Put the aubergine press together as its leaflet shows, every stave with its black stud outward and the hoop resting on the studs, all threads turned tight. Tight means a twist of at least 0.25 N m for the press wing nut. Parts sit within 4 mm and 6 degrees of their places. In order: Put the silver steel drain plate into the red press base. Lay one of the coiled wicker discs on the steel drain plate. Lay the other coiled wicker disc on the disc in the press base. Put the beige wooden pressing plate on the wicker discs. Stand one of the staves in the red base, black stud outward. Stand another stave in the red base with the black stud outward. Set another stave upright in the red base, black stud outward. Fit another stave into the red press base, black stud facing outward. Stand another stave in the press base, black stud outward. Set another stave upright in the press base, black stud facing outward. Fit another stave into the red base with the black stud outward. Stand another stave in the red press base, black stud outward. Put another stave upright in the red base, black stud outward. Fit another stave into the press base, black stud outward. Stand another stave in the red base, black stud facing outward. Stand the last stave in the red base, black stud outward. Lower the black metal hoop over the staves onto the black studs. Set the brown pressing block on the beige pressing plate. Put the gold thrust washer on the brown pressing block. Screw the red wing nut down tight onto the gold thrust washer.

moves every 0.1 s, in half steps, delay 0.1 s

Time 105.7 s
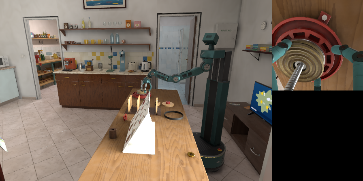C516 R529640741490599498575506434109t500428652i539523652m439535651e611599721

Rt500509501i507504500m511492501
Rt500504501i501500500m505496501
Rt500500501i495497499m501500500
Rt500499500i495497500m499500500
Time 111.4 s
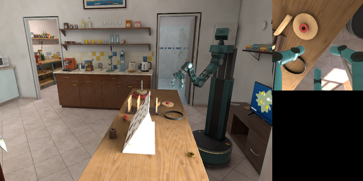C516 R606610662490599490599509489066t500458652i535520652m465520652e665605687

B513500515
B523500529
B532501544
R502500494 B541502555
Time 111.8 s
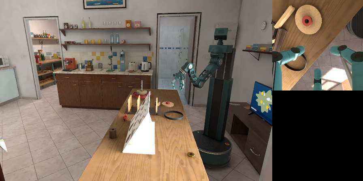C516 R604611651491599490599508494066t500458652i535520652m465520652e663605682

B548503563
B554503568
B559504574
B562505578
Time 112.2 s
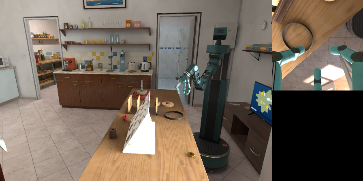C516 R608611607493599488598508515066t500458652i535520652m465520652e659605647

R502500497 B563505580
B562505577
B560505574
B555504568
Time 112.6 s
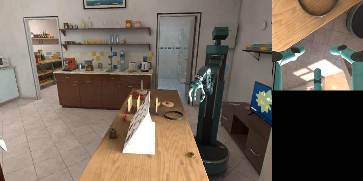C516 R621611565496599487593508535066t500458652i535520652m465520652e661605620

B549503560
B542503551
B535502542
R500498504 B525502529
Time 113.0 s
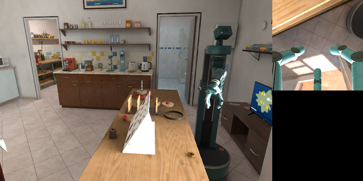C516 R640611531498599487585508552066t500458652i535520652m465520652e671605588

B515501516
R496496507
B500501496
B499501490
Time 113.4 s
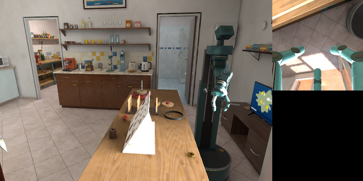C516 R641611526499599487584508554066t500458652i535520652m465520652e671605584

B501501483
B502501476
R499504497 B502501467
R497502501 B502501460
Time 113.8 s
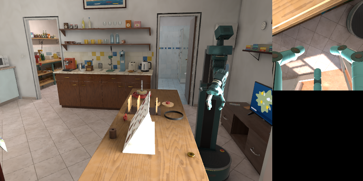C516 R632611530498599487587508548066t500458652i535520652m465520652e666605586

B502501454
B503501449
B503501443
B504501437
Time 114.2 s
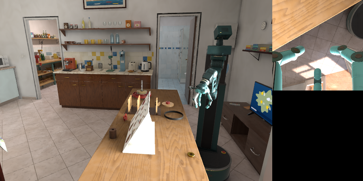C516 R612611541496599487593508535066t500458652i535520652m465520652e653605591

R498500499 B504501432
B504501428
B504501424
R501500503 B505501420
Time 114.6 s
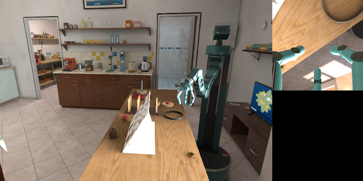C516 R587611560493599488599508515066t500458652i535520652m465520652e638605600

B505501417
R500500500 B505501414
B505501412
B505501412
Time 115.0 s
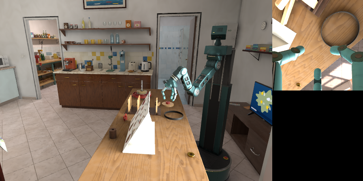C516 R563611588491599490599508491066t500458652i535520652m465520652e623605615

B505501411
B505501411
R500500500 B506501412
B506501414
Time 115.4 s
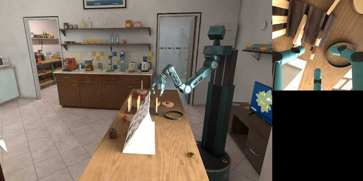C516 R547611623489599493594508466066t500458652i535520652m465520652e612605634

B506501415
B505501418
B505501421
B505501425
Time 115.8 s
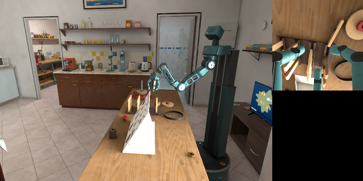C516 R540611659487599496583508445066t500458652i535520652m465520652e606605654

B505501431
B505501435
B504502441
B504502446
